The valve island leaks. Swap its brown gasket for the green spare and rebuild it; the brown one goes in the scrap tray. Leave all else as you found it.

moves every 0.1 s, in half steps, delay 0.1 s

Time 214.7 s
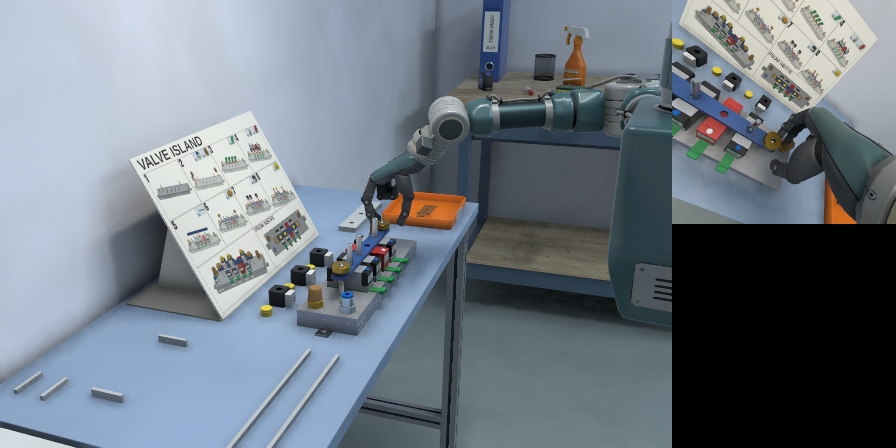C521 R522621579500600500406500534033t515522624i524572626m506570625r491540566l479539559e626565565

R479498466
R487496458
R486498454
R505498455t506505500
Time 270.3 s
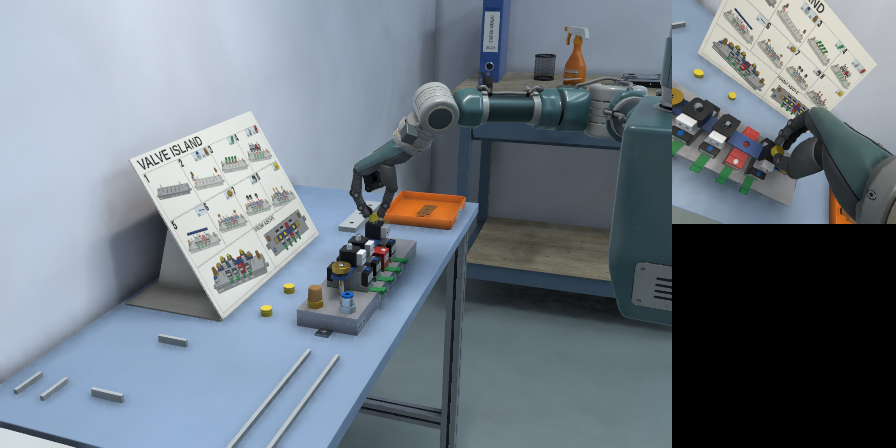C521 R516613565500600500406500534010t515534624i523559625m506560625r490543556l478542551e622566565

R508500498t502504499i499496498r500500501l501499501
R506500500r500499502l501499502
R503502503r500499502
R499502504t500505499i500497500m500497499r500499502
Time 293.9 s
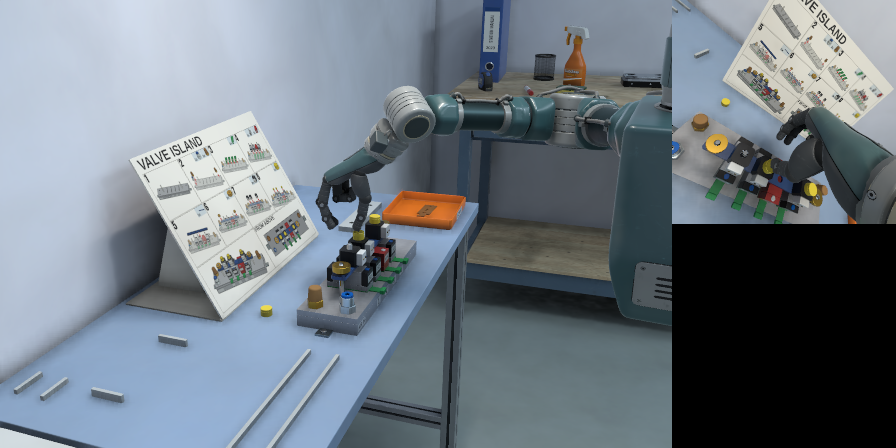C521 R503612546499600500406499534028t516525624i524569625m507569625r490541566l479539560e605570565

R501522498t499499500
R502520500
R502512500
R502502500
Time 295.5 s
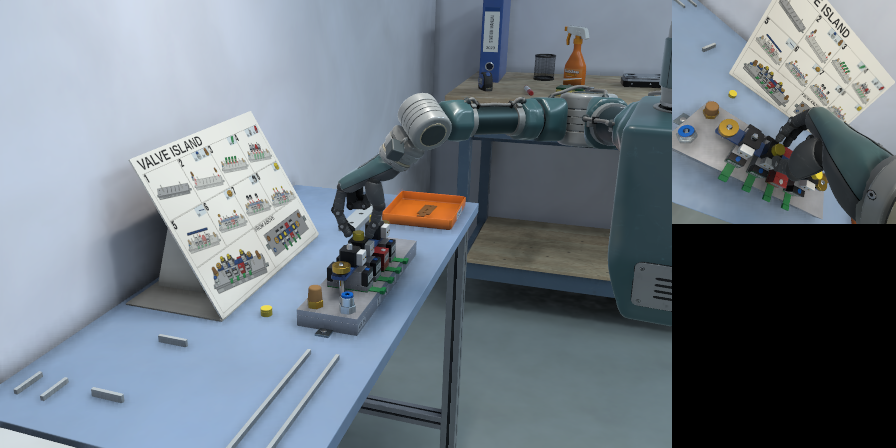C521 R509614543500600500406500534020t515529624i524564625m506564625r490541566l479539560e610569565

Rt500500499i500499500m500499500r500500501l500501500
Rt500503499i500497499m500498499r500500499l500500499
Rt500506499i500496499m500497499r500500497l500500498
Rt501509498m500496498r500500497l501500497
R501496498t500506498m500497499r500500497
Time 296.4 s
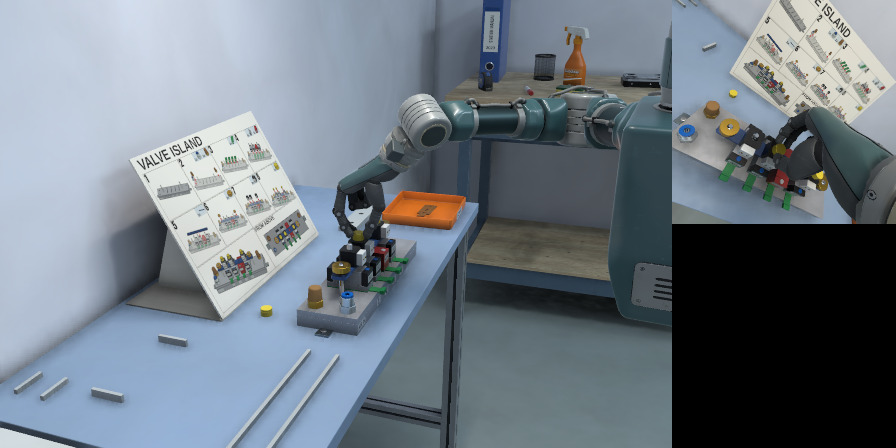C521 R509614543500600500406500534014t515532623i523561625m506561624r490541560l479540555e610569565

Rt501508498l500500498
Rt501510497i499495499m500496499r500501498l500501498
Rr499501498
Rl500501499
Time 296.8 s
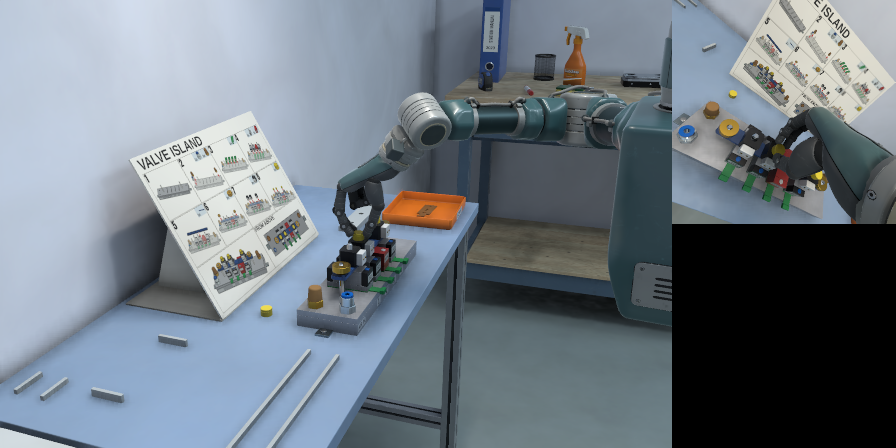C521 R509614543500600500406500534013t516533624i523561625m506561625r490542556l478541552e610569565

Rr499501499l500501499
Rt500508498i500496499
R501494498t500503500i500499500m500499500
R501492498t500499500i500501500m500501500r500499500l500499501
R501486498t500499500i500501500m500502500
R499480494t500498500i500503500m500503500
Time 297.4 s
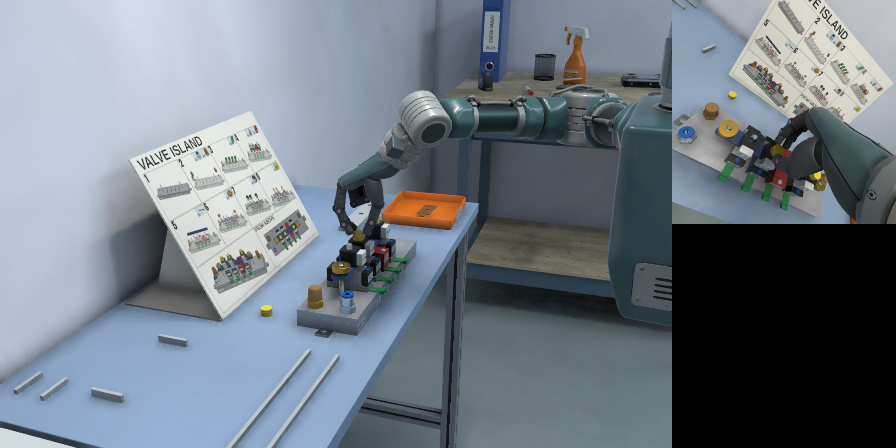C521 R509612543500600500406500534014t515532624i523561625m506561625r490541556l478541552e610569565

R481466484t500494500i500506500m500506500r500500502l501500502
R460458473t500493500i500507500m500507500r500499506l500500503
R433472457l501499503
R414500448i500503500r500500503e400506480
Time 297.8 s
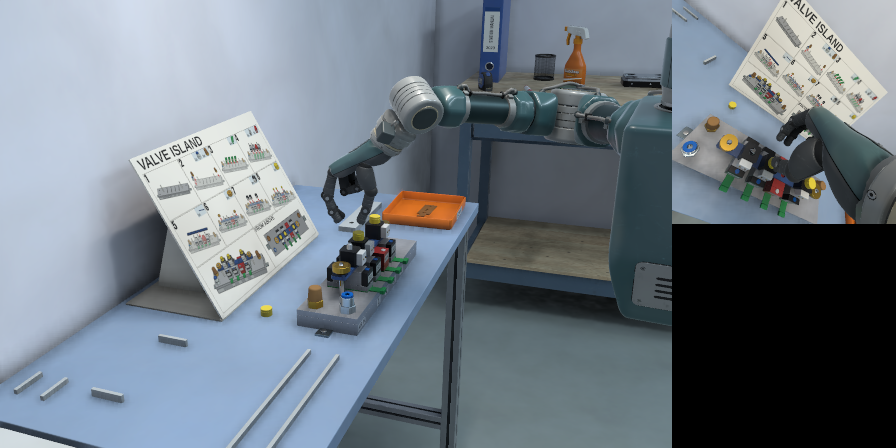C521 R501606539500600500406500534028t515525624i524568625m506569625r490540561l478540555e600568564

R409530445r500500502l501498503e400512474
R417552449r500500502e414522471
R426566453l501499503e425538466
R431572456r500500502e430540462
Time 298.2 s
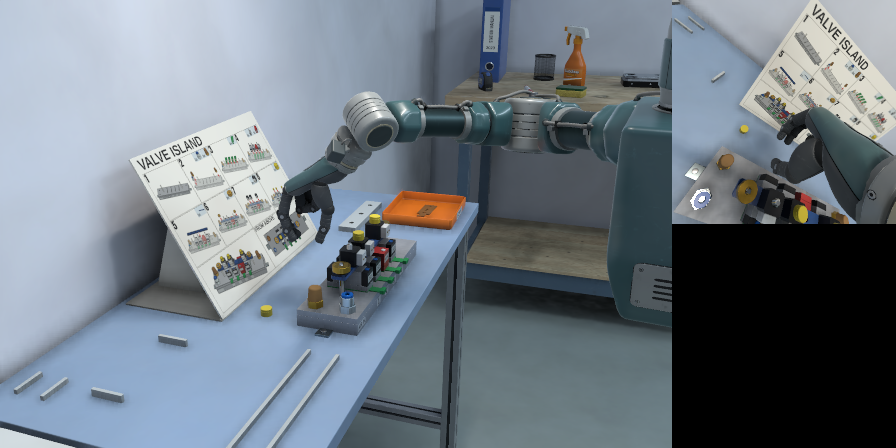C521 R483615528500600500406500534030t515524624i524570625m506569625r490540564l479538558e581573558

R436572459r500500502e439536462
R441564464l500501501
R458546474r500500501
R475530482
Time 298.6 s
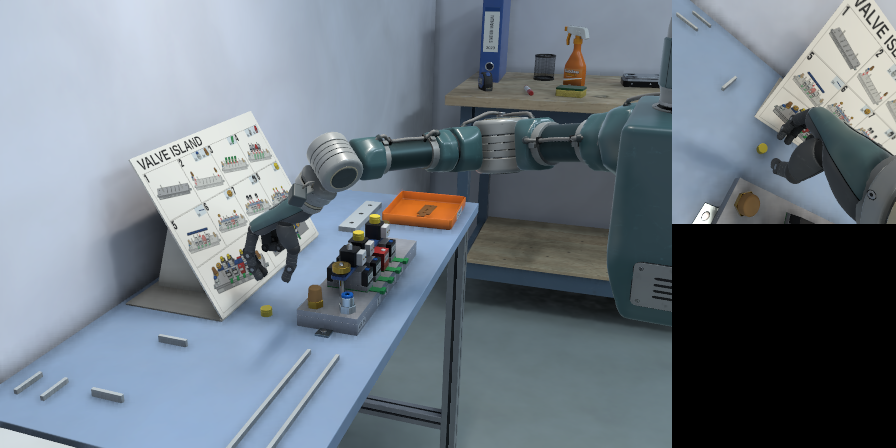C521 R471628521501600500406501534030t515524624i524570625m506569625r490540566l479539559e569579551

R490512492
R497504497
hold
hold
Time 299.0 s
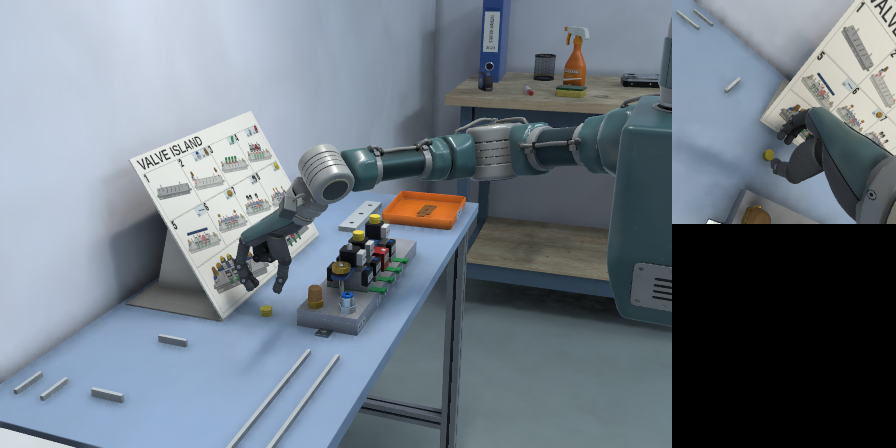C521 R470630520500600500406500534030t515524624i524570625m506569625r490540566l479539559e568580549

R501498498
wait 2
R501522498
R501546498t500502500i500498500m500498500
R503554497t500504500i500496500m500496500
R501538498i500496500
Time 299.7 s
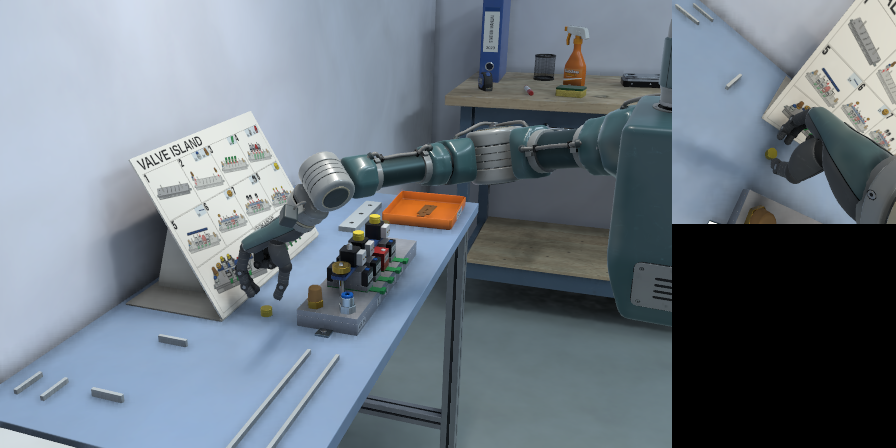C521 R470637520500600500406500534026t515526624i524568625m506568625r490540566l479539559e569583549

R501520496t500504500i500496500m500496500
Rt500502500i500499500m500499500
R501500498t500506498i500497499m500497499r500500498l500500498
Rt500503500i500496500m500496500r500500501l500500501
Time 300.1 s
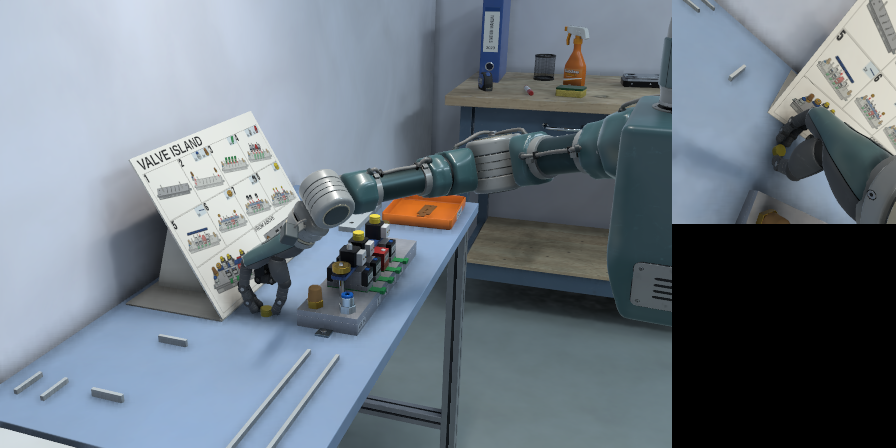C521 R470640520500600500406500534020t515529624i524565625m506565625r490540566l479539559e569585548

Rr500500501l500500501
Rt500496501i500497501m500501501r500500501
Ri500496500
Ri500495500
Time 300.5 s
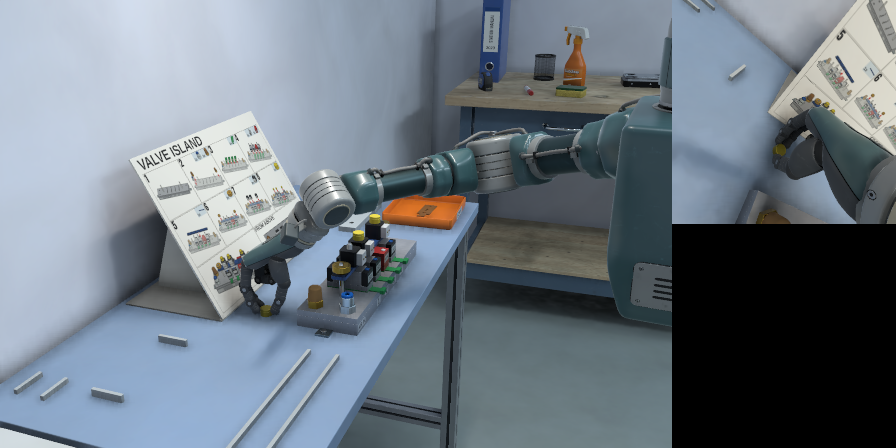C521 R470640520500600500406500534017t515529624i524560626m506563625r490540566l479539560e569585548

Ri500494500m500501500
Ri500495500
Ri500495500
Rt500506499i499498499m500497499r500500499l500500499
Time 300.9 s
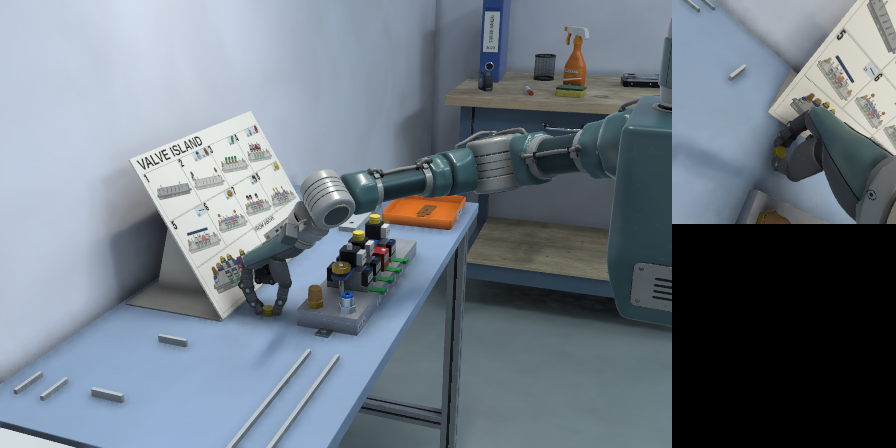C521 R470640520500600500406500534017t515527624i524555626m506564625r490540566l479539560e569585548

Rt500507499r500500497l500500497
Rl501500497
Ri499496498m500498499r500500497
Rt501505499r500500497l501501498
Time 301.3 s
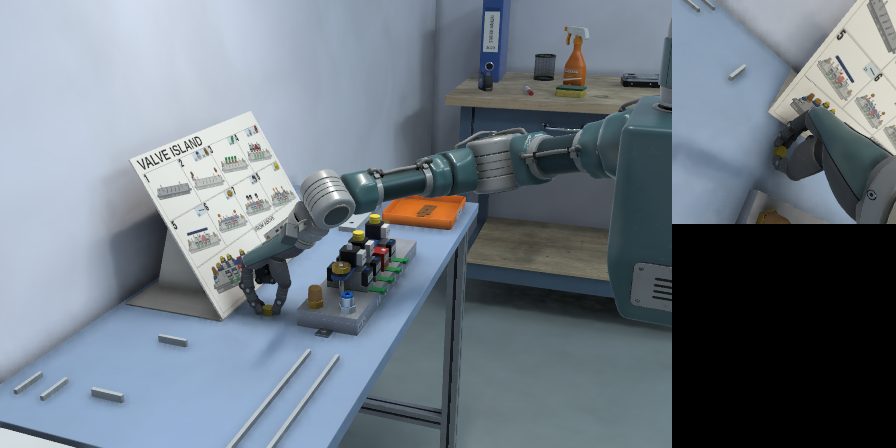C521 R470640520500600500406500534013t514530624i524556626m506562625r490540563l479539557e569585548

Ri499494498m500497499l500500498
Rt502507498r500500497l500500498
R501496498t502508498r500500497l500500498
R513478503l500501498
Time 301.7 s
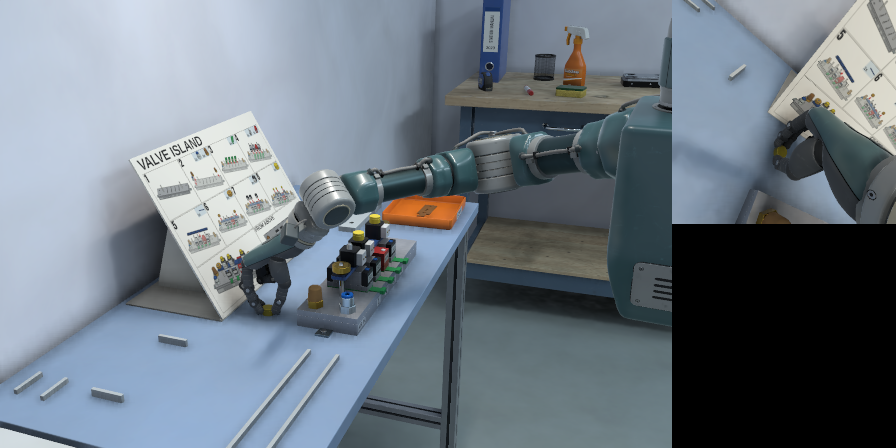C521 R470640520500600500406500534012t515530624i524555625m506561624r490540560l479540555e569585548

R529454507r500501498l500501498e520474522
R547428513
R560414516
R567410520t502509498i499494498m500497499r500501499l500501499
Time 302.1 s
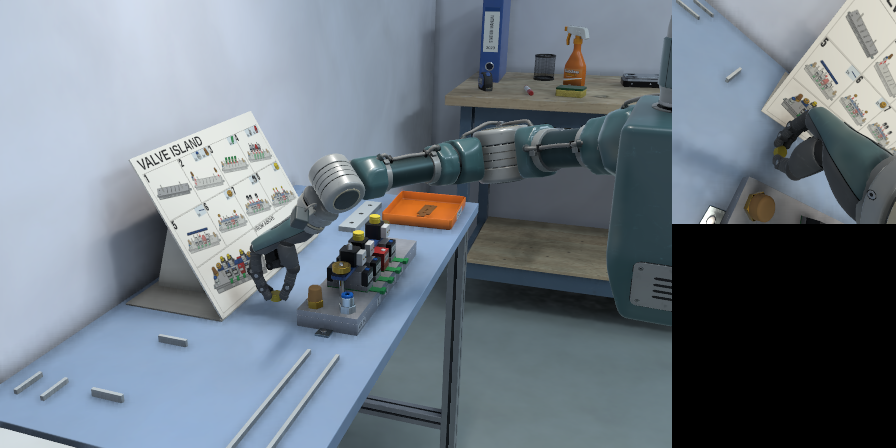C521 R477629522499600500406499534012t515531624i524555625m506561624r490541558l478541552e576578554

R570410521t502510498
R572412523t502511497i499493498m499496499r500501498l500501499
R576422522e563456529
R578454523t502511497m500494498r499501499
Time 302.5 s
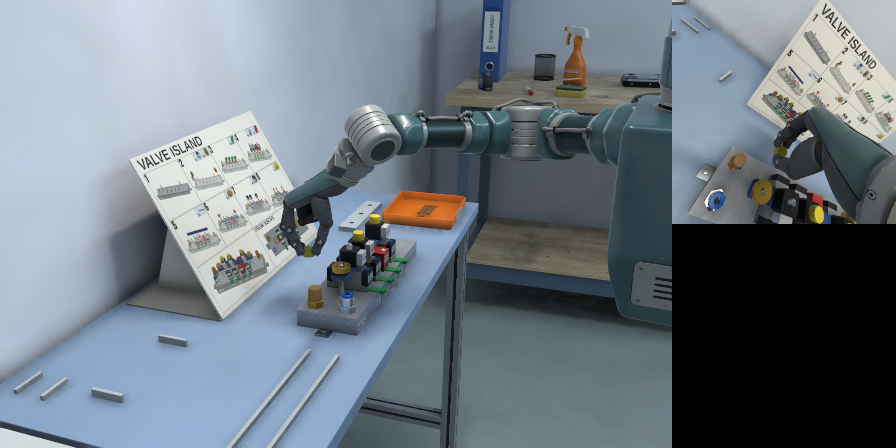C521 R493609528499600500406499534010t515532624i524553625m506561625r490542556l478542551e589570561

R576488522
R554514517
R531520508t501506499i499497499m500495499
R511516501m499495498r500501500
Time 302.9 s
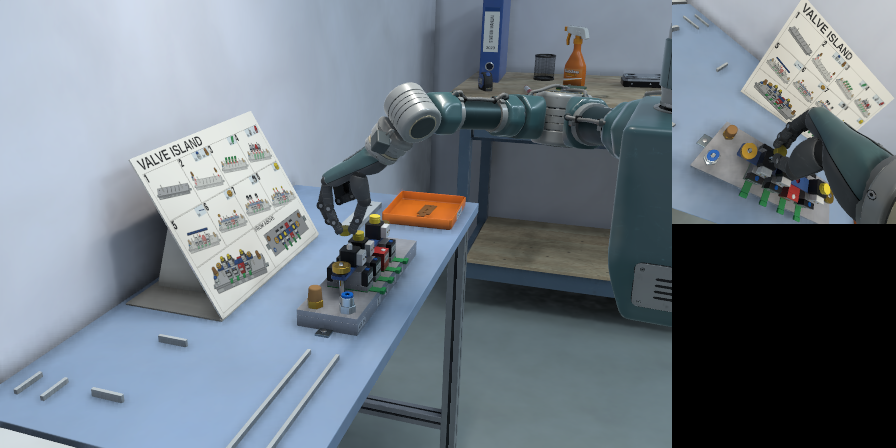C521 R504609532499600500406499534010t516532624i524553625m507561625r489542556l478542551e601569564

Rt501507498
hold
hold
hold
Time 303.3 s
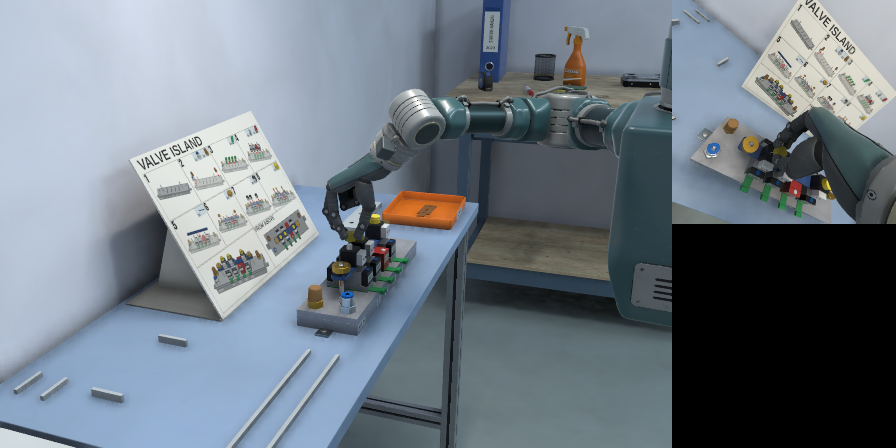C521 R505610532500600500406500534010t516531624i524553625m506560625r490543556l478542551e601570564

R499504496
R497508497
R499512496
R501512496
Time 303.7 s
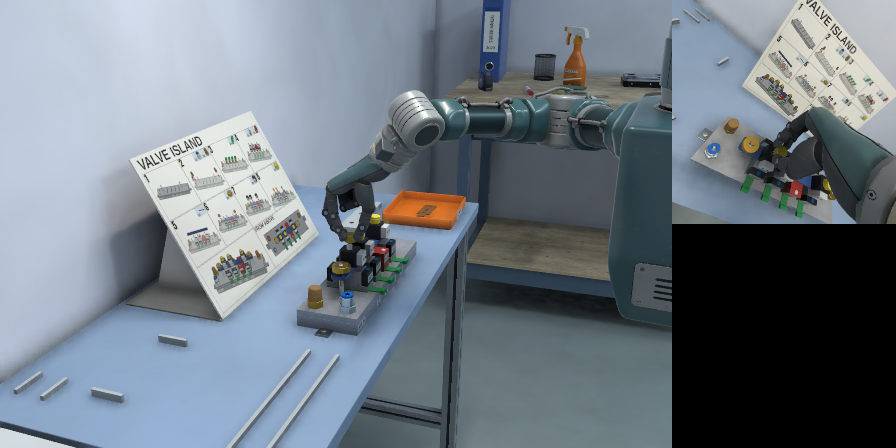C521 R504612532500600500406500534010t516531624i524553625m506560625r490543556l478542551e601570564

R501512496
R501514498t500509498i499496499
Ri498495498m500495498
Rt500510498m500493498
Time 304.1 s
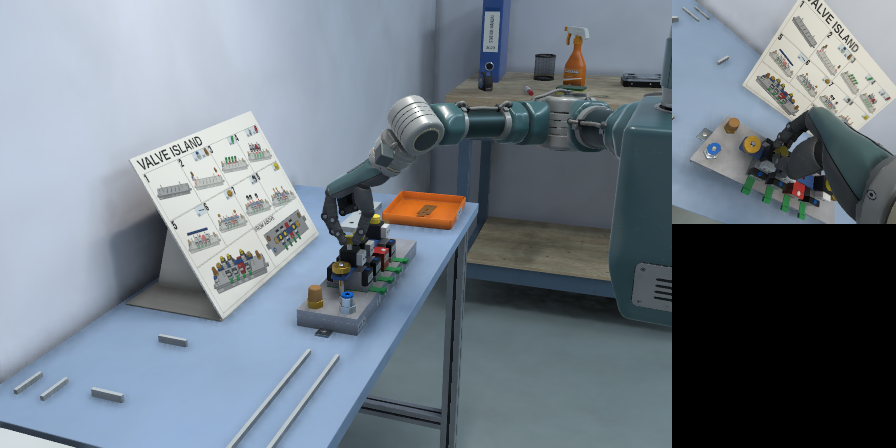C521 R504613532499600500406500534008t516533624i524552625m506561625r490543556l478542551e601571564

Ri499497499
Rm500493497
Rt500507498i500498499m500494498
Rt500502499i500499499m500498499
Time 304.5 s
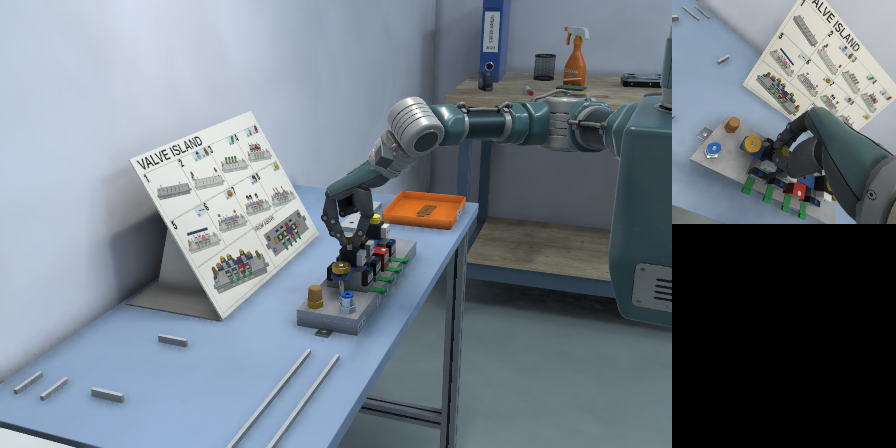C521 R504613532499600500406500534008t516533624i523551625m506561625r490543556l478542551e601571564

Rt500499500i500501500m500501500
R501502496t500499500i499502500m500501500
R501496496t500498500i500502500m500502500
R503486497t500497500i500503500m500503500
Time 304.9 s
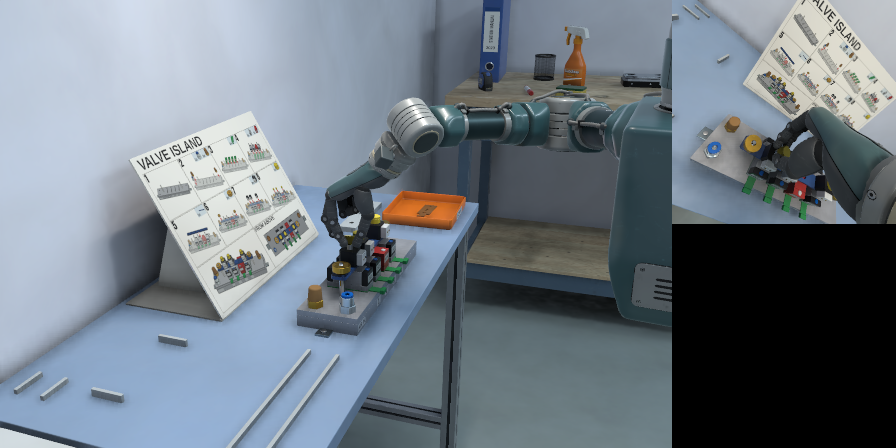C521 R504614532500600500406500534011t516531624i523553625m506563625r490543556l478542551e601571564

R506480499t500494500i500508500m500506500r500499501l500499501
R504478499t500494500i500514500m500506500r500500503l500500503
R496478501t499496500i500512501m500503500r500498506l500499504
R483486504i501508501r500499503l501497504
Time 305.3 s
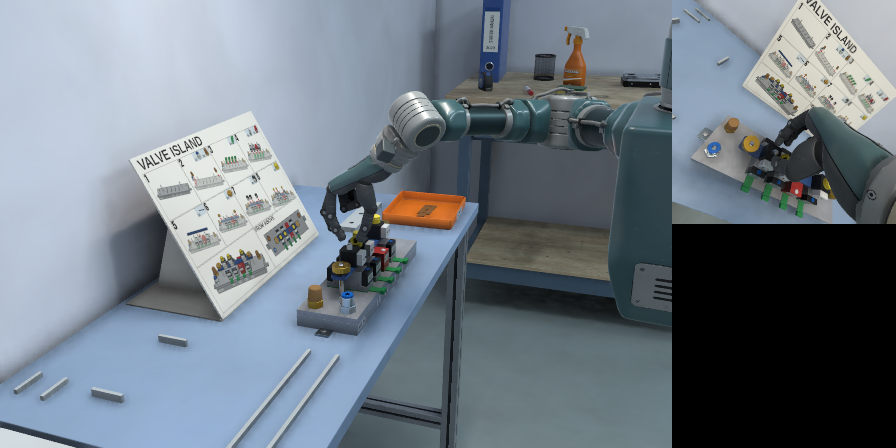C521 R505610532500600500406500534025t516526624i523563625m506569625r490542558l478541553e601570564

R473496507r500497504l501498504
R473502507r500499505
R479502507
R490506502r500500502l501500502
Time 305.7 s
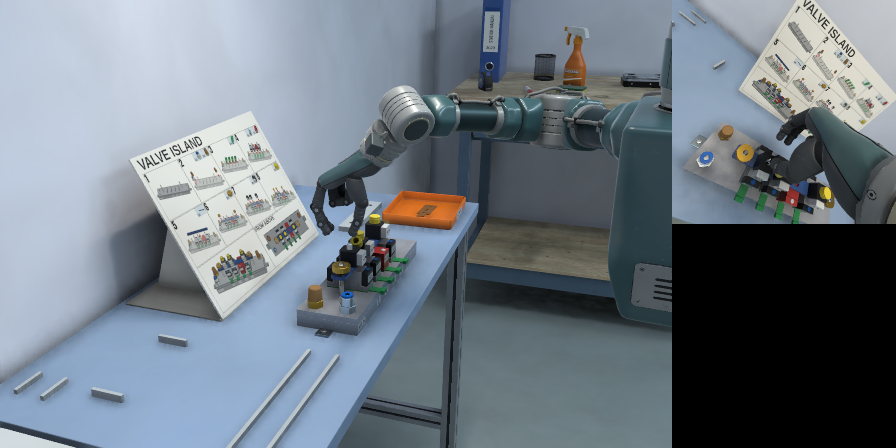C521 R499610535500600500406500534029t515525624i524568626m506569625r490540565l478539558e597570563

R498510499r500500501
R501514498
R501514498
R501514498
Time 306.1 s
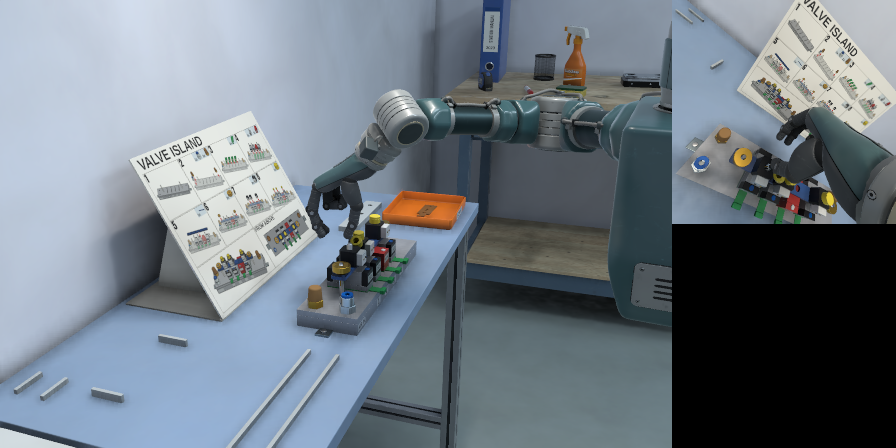C521 R499612535500600500406500534029t515525624i524568626m506569625r490540566l479539559e597571563

R501514498
hold
hold
R500502498t500500501
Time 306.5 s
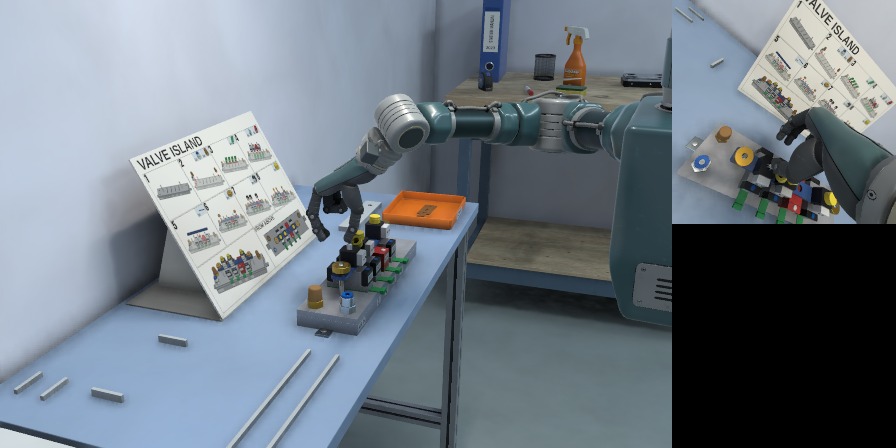C521 R499613535500600500406500534028t515525624i524568626m506569625r490540566l479539559e597571563

R501494498
R501486496
R505478495
R518482489
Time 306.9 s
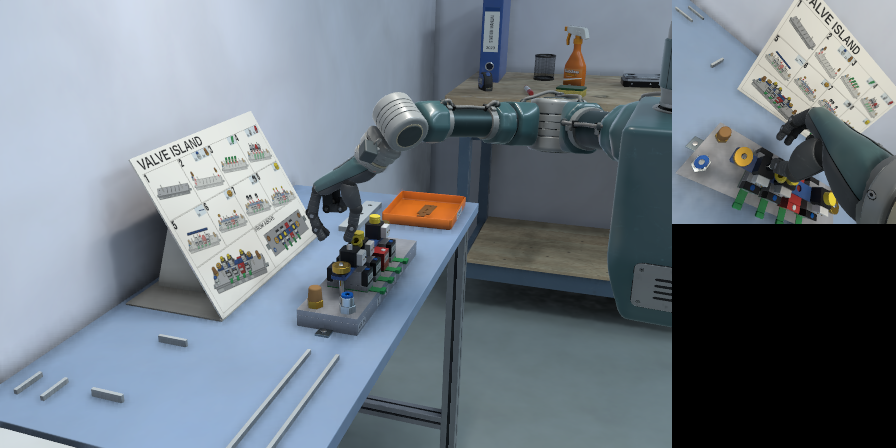C521 R499611535500600500406500534028t515525625i524568626m506569625r490540566l479539559e597571563

R531490486e522488505
R531500486
R524504490
R513514493
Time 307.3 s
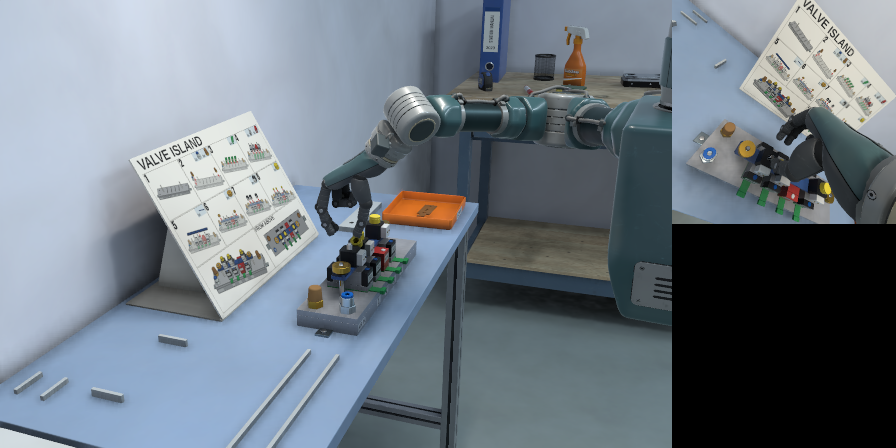C521 R504610533499600500406500534028t515525625i524568626m506569625r490540566l479539559e601569564

R505520497t500504500i500496500m501498500
R501520498t500505500i500495500m501495500
R501516498t500502500i500499500m501500500
Rt500506498i499497499m500498499r500500499
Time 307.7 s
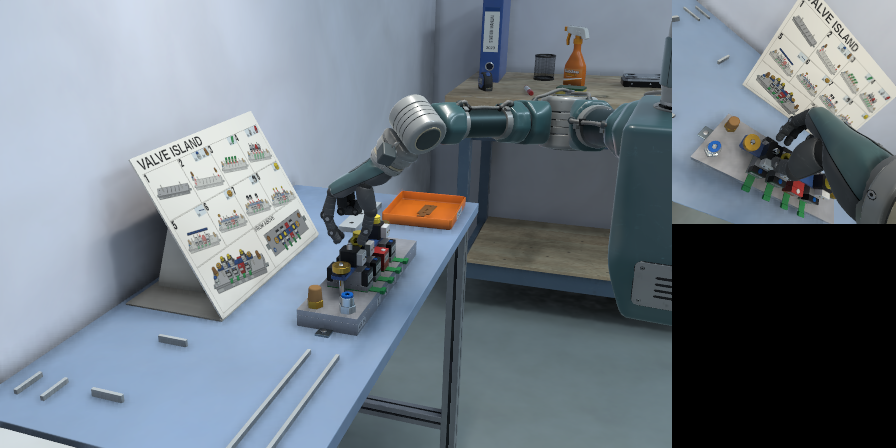C521 R505613532500600500406500534021t515529625i524565626m507565625r490540566l479539559e602571564

Rt500501500i500499500m500498500r500501500
hold
Rt500502500i500496500m500496500
Rt500505500i500495500m500495500
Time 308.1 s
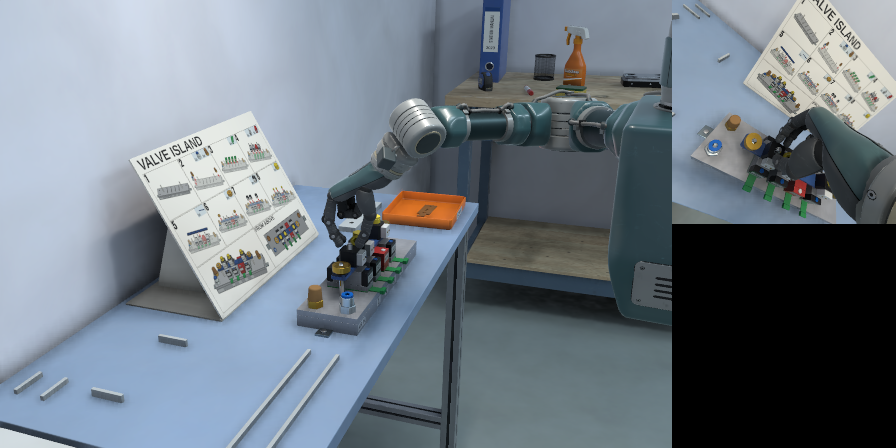C521 R505614532500600500406500534017t515531625i524563626m507563625r490541566l479539559e602571564

Ri500495500
Rt500504500i500495500m500496500
Rt500504500i500494500m500495500
Rt500504500i500494500m500495500
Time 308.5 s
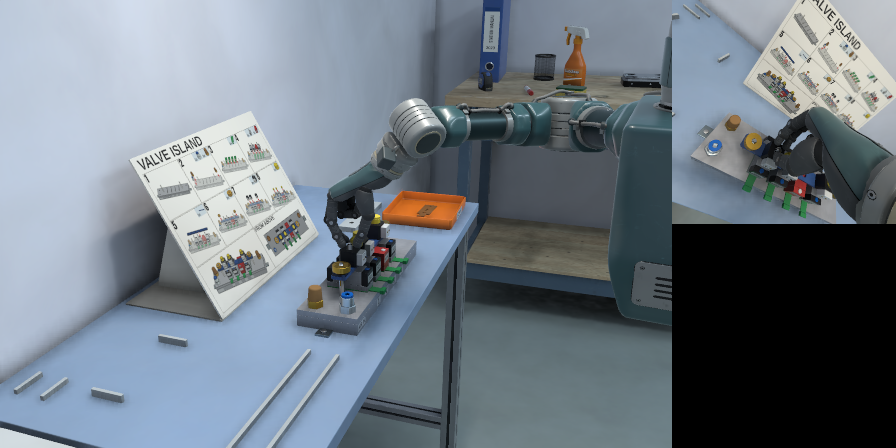C521 R505614532500600500406500534005t515536624i524556626m507557625r490541566l479539559e602571564

Rt500504500i500494500m500495500
Rt500505500m500495500
Rt500502499i499498499m500499499
R501498498t500506497i499497498m499498498r500500498l500500499
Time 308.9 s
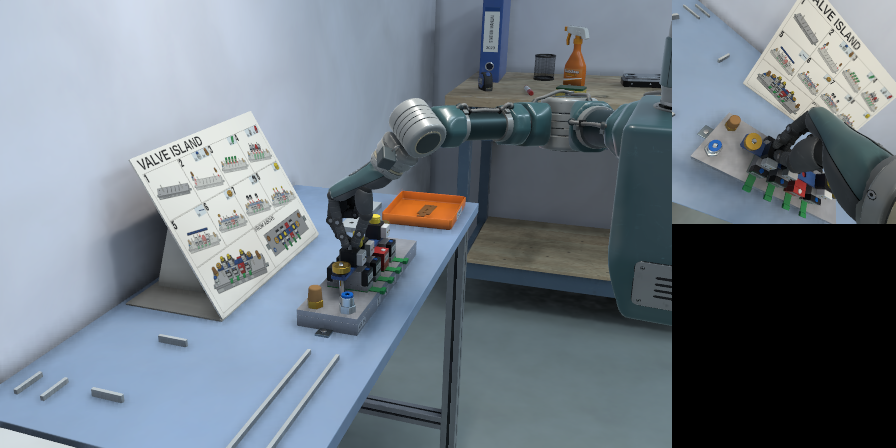C521 R505614532500600500406500534000t515539625i524551626m507554626r490541566l479539559e602571564

R501496498t500507497m499497498r500500497l500500497
R500494498t501508497i499497499m499496498
R500494498t501504499m500498499r500500497l501500497
Rt501504499r500500497l501501498
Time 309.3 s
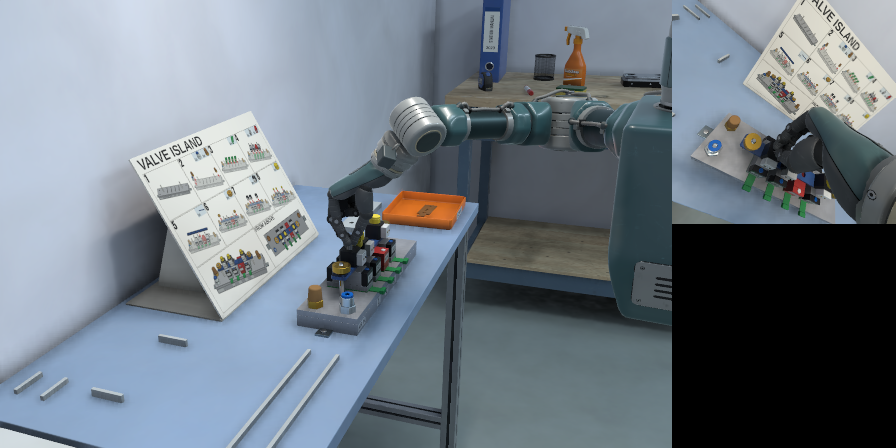C521 R505613532500600500406500534000t515543623i523550625m506552624r490541563l479539556e601571564

Rt501505499m500498500l501501498
Rt501507498i499496498m500498499r500500497l500500498
Rt501508497i499495498m500497498l500500498
Rm500496498r500501497l500500498
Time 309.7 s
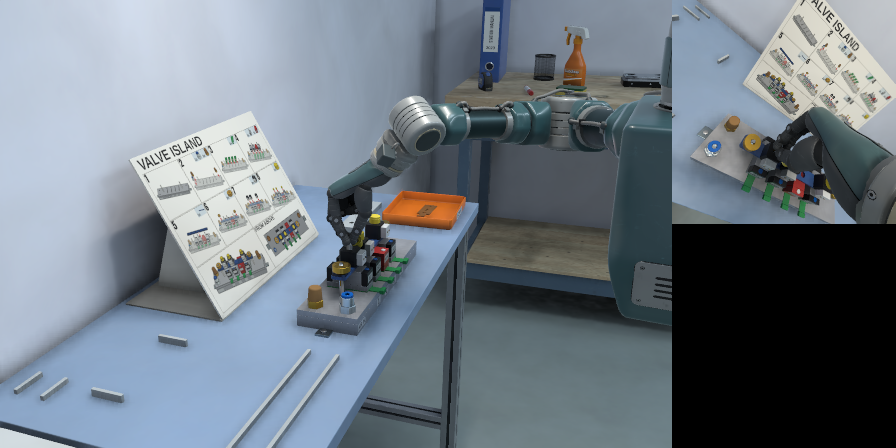C521 R505613532500600500406500534000t515543623i524550625m506552624r490540559l479540553e601571564

Rr500501497l500501498
R501492498t501504499i499497499m500498500l500501498
R501476498t501500500i499499500m499500500r500501499l500501499
R501462498r500501501l500500501
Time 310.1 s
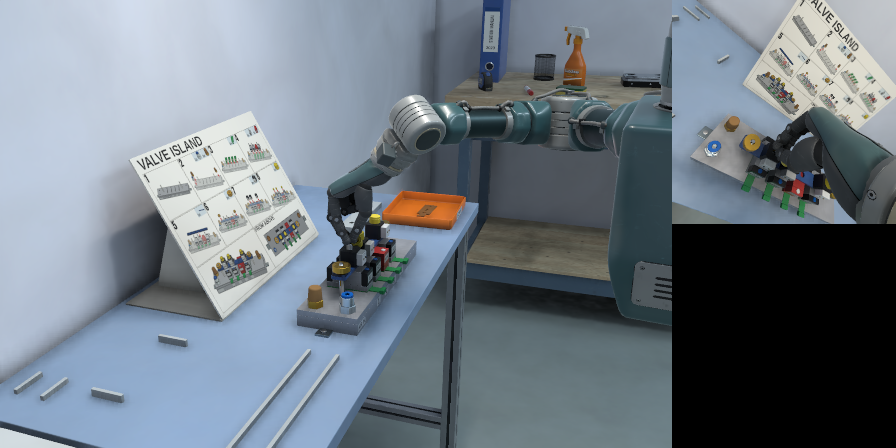C521 R505610532500600500406500534000t515542623i523551625m506552625r490542557l478541551e601570564

R502456501t501501500r500500502l500500502
R509462518t501500500i500500499m500501500
R518472547t501493501i501507501m501508501r500500502l501498503
R526480568t500485501i501515501m501515501r500497504l501498504
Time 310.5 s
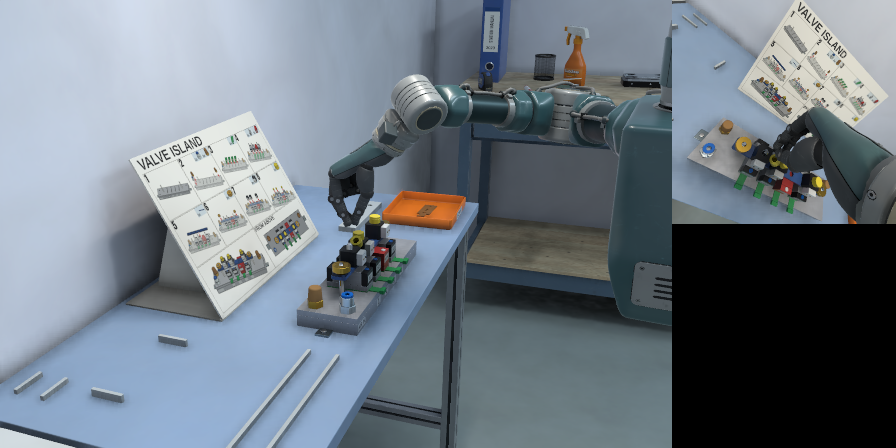C521 R507603539500600500406500534002t515538624i524554626m506556625r490542560l479540554e604567565

R530484577t500483501i500518500m501516501r500499506l500499503
R525488566t500488500l500500502
R518490545r500501503l500500502
R508494523
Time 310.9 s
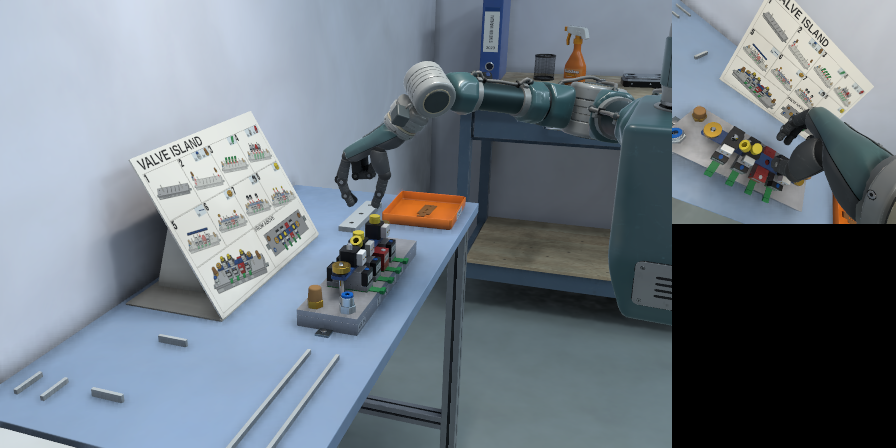C521 R512601551500600500406500534030t515524624i523569625m507570626r490540565l479539557e614565566

R504496507l500500502
hold
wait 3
Rt500499500i500502500m499499499
Rt500492501i499510502m499491494
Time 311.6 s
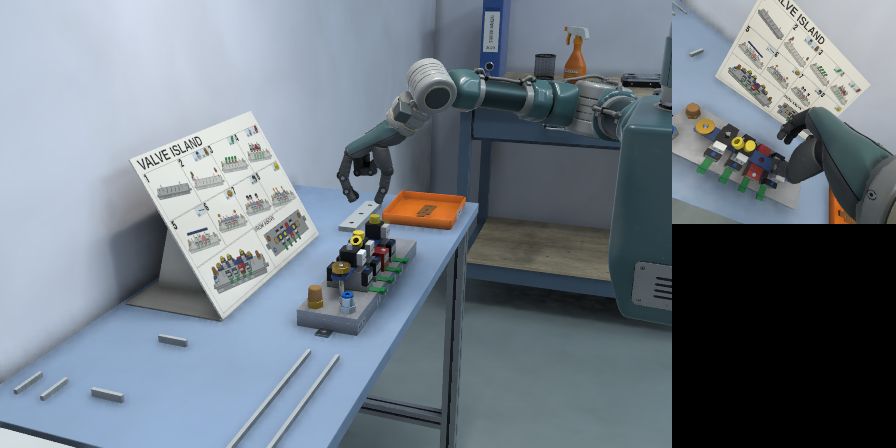C521 R512601552500600500406500534032t515523624i523571625m506569625r490541566l478539559e615565566

Rt500479502i496523502m498478478
Rt500470500i494530499m499478463
Rt500473497i494524496m502484459
Ri495513496m501497475
